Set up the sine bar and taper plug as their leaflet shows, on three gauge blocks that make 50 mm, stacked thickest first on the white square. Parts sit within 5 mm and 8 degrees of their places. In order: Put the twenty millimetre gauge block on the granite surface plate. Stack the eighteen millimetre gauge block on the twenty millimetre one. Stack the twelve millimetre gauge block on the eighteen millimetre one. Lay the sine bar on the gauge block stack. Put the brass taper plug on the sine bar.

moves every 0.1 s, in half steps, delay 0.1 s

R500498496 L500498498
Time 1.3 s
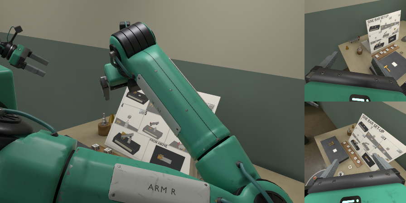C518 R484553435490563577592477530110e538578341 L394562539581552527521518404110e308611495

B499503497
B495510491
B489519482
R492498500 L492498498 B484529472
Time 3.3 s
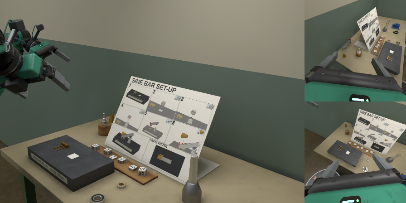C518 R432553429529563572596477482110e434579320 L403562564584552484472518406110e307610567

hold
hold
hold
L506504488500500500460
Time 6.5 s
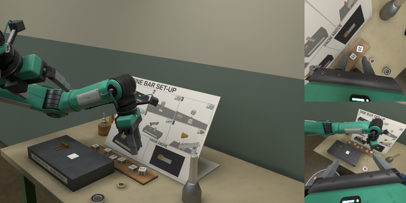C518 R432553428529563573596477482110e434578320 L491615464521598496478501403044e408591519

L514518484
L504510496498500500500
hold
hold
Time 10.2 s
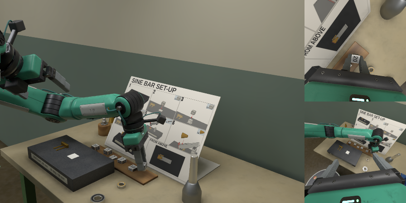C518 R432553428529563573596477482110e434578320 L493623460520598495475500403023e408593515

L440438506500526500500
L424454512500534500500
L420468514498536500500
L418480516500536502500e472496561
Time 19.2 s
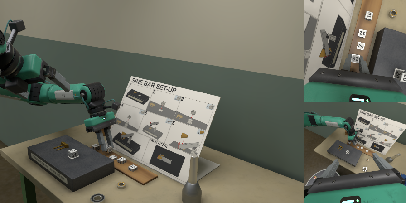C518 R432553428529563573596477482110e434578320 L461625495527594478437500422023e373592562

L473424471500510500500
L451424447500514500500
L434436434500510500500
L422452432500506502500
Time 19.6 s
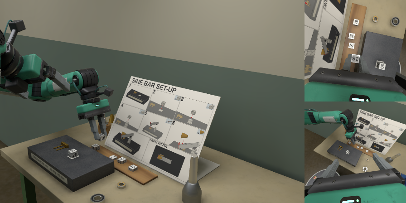C518 R432553428529563573596477482110e434578320 L450609484525594477432500427023e377588562

L422476438
L427498448
L441516460
L459524471
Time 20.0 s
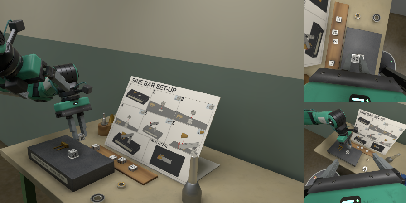C518 R432553428529563573596477482110e434578320 L438609475525594477431500428023e377589561

L474524483
L488520494
L494510498
hold
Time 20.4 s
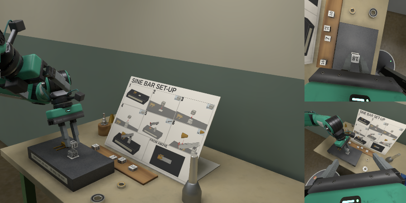C518 R432553428529563573596477482110e434578320 L435613472524594476431500428023e376592560

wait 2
L500500500
L500502502
L498504502
L498504502502500500500
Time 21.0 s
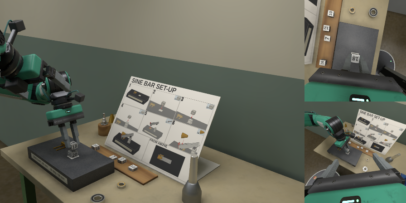C518 R432553428529563573596477482110e434578320 L435614472524594476431500428023e376592561

L498506500
L500506500
L498506500
L498504500
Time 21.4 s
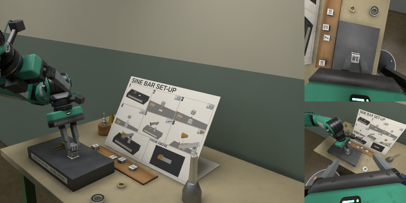C518 R432553428529563573596477482110e434578320 L435616473524594477431500428023e375593560

L498504500
L498504500
L498502500
L498498500
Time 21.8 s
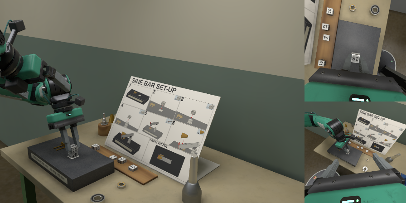C518 R432553428529563573596477482110e434578320 L435617473524594477431500428023e375593561

hold
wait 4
L498498500500500500521
hold
hold
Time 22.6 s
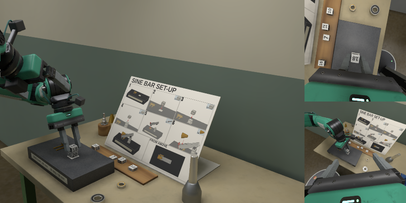C518 R432553428529563573596477482110e434578320 L435617473524594477431500428044e375593560

hold
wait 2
L498486500
L496470502
L494452504
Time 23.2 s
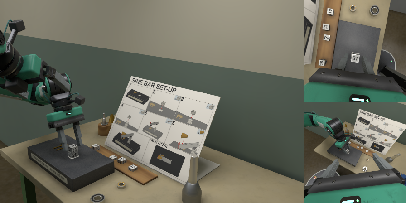C518 R432553428529563573596477482110e434578320 L435613473524594477431500428044e376592561

L496444506
L520456509
L550478511
L574502514500498500500
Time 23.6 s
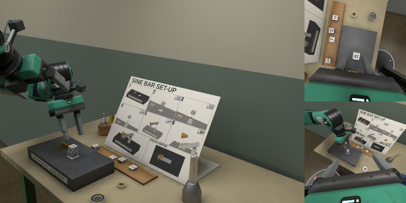C518 R432553428529563573596477482110e434578320 L439605475524594477431500428044e379588560

L584518516500496498500
L588526518
L588526518498496498500
L584524518498496498500
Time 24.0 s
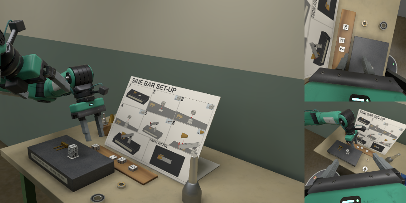C518 R432553428529563572596477482110e434578320 L458610479525594477433500426044e384588556

L576522514
L564520512500498498500
L550518507
L532518503
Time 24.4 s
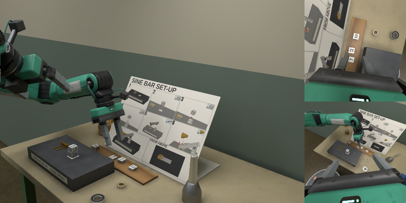C518 R432553428529563573596477482110e434578320 L473616481525594477434499425044e389588551

L518516501
hold
hold
L498498500
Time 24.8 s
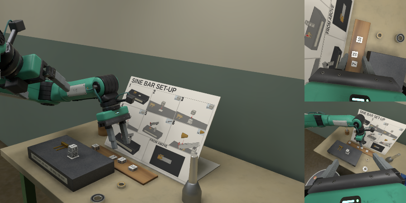C518 R432553428529563573596477482110e434578320 L474617481525594477434500425044e389589550

hold
L498500500
L498510500
L500522498
L502536498
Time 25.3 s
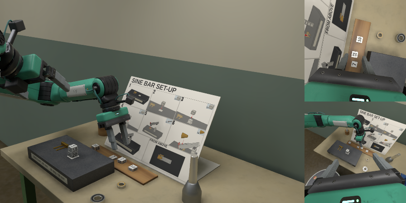C518 R432553428529563573596477482110e434578320 L474621481526594477434500425044e389590550

L502546496500502498500
L502546496
L502538496
L502524498
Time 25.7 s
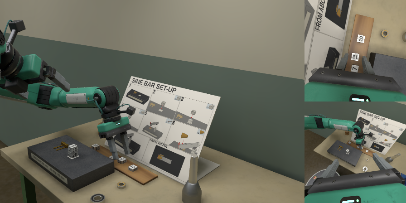C518 R432553428529563573596477482110e434578320 L475630480526594477433500426044e388594549

L500512498
L498504500
hold
hold
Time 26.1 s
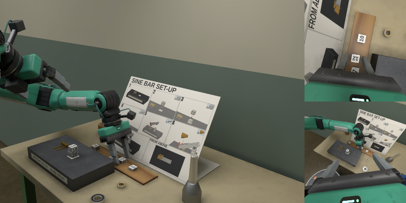C518 R432553428529563573596477482110e434578320 L475631480526594477433500426044e388595549

L498498500
L498498500500500500471
hold
hold
hold
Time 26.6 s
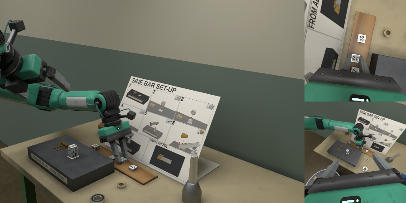C518 R432553428529563573596477482110e434578320 L475631480526594477433500426023e388595548

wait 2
L498486500500500500490
L498472500
L498452500
L492438498
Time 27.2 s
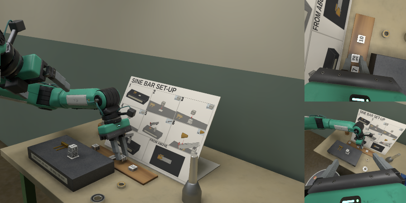C518 R432553428529563573596477482110e434578320 L475626480526594477433500426023e389593549

L468426491500502500500
L442426484500504500500
L421434480
L406448481500502502500
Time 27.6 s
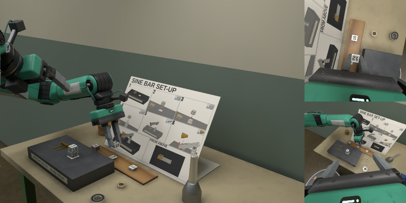C518 R432553428529563573596477482110e434578320 L465612477526594477432501427023e388588553

L398460483500502502500
L398466487
L404478487
L416492488
